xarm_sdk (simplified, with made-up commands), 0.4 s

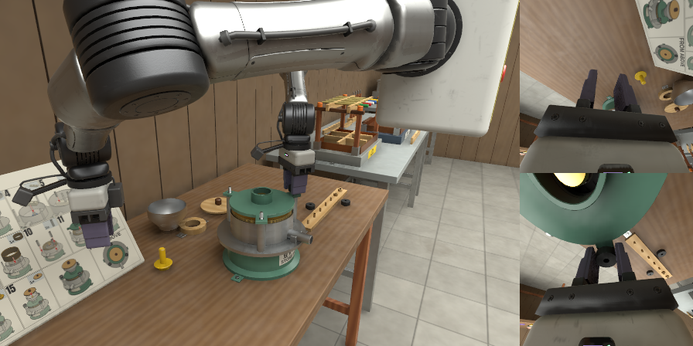R 290 55 179, 1 0 -100, 83 -56 1, 29. L 465 484 189, 0 0 -100, 73 -69 0, 30. Base. Camera -71 789 505, 50 -79 -34, -84 -54 1
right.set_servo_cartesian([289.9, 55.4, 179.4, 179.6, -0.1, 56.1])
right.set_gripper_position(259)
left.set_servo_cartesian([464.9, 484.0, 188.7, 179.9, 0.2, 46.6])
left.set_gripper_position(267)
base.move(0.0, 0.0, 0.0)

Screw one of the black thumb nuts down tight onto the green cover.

right.set_servo_cartesian([289.9, 55.5, 179.5, 179.8, -0.6, 3.9])
right.set_gripper_position(0)
left.set_servo_cartesian([464.9, 484.0, 188.9, 179.9, 0.1, 46.7])
base.move(-0.1, 0.0, 0.0)
